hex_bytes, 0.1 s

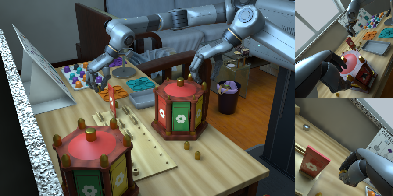R -204 533 1075, -7 100 -2, -93 -7 -37, 6, tips 17 35 123, 24 57 125, 6 59 124, -13 51 121. L 179 427 928, -8 100 -1, 100 8 5, 36, tips 16 -21 124, 26 -73 125, 6 -73 125, -15 -73 121. Base. Camera 627, -1 48 88, 100 3 0

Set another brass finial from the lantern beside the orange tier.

7E780E8FD7EB80284FFFF800800800800800800800800800800800800800800800800800800A11800800800800800800800800800800800800800800800
